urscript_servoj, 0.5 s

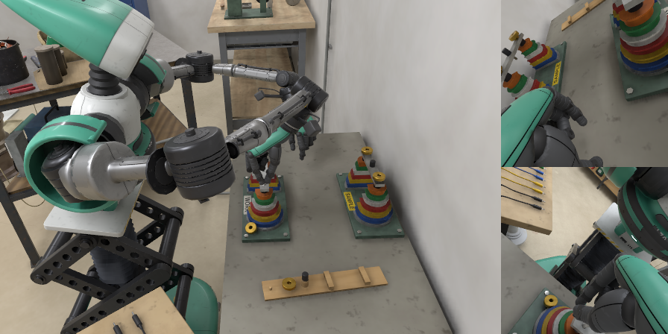R joints 119 27 -103 87 136 -110 -126, 423 -96 987, 0 0 -100, -99 -14 0, 0, tips 15 41 125, 16 53 126, 6 44 74, -10 40 66, -21 39 60. L joints 79 62 -70 98 104 -62 -40, 528 200 874, -1 -1 -100, -36 93 -1, 28, tips 15 -17 124, 15 -77 126, 6 -43 74, -10 -40 66, -22 -39 59. Torso joints 197. Base. Camera 423 -850 1531, -3 83 -56, 100 1 -5
servoj([2.0762, 0.4735, -1.7917, 1.5141, 2.3685, -1.9261, -2.1981]) # right
rq_move(255) # right
set_thumb([0.015, 0.041, 0.125]) # right
set_index([0.016, 0.053, 0.126]) # right
set_middle([0.006, 0.044, 0.074]) # right
set_ring([-0.010, 0.040, 0.066]) # right
set_little([-0.021, 0.039, 0.060]) # right
servoj([1.3766, 1.0788, -1.2195, 1.7103, 1.8067, -1.0856, -0.6914]) # left
rq_move(181) # left
set_thumb([0.015, -0.017, 0.124]) # left
set_index([0.015, -0.077, 0.126]) # left
set_middle([0.006, -0.043, 0.074]) # left
set_ring([-0.010, -0.040, 0.066]) # left
set_little([-0.022, -0.039, 0.059]) # left
set_torso([0.197])
set_base([0.000, 0.000, 0.0000])

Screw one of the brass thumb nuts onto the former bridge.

servoj([2.0342, 0.5888, -1.7870, 1.6201, 2.3764, -1.8117, -2.1381]) # right
rq_move(188) # right
set_thumb([0.015, 0.017, 0.124]) # right
set_index([0.015, 0.077, 0.125]) # right
set_little([-0.021, 0.039, 0.059]) # right
servoj([1.3773, 1.0785, -1.2196, 1.7115, 1.8057, -1.0856, -0.6897]) # left
set_middle([0.006, -0.043, 0.073]) # left
set_little([-0.021, -0.039, 0.058]) # left
set_base([0.000, 0.000, -0.0002])
